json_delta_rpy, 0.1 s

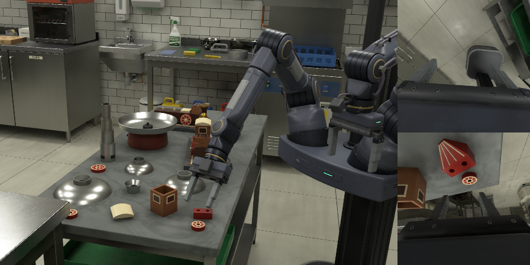R 640 -9 852, 60 29 -75, -43 90 1, 62. L 421 319 1053, 0 0 -100, 0 -100 0, 110. Base. Camera 1290 959 1441, -53 -79 -31, -84 54 3

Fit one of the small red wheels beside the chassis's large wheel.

{"right": {"position": {"x": 3.7, "y": 7.4, "z": -7.7}, "rotation": {"roll": 0.3, "pitch": -0.6, "yaw": -0.2}}, "left": {"position": {"x": 0.0, "y": 0.4, "z": -0.1}}}
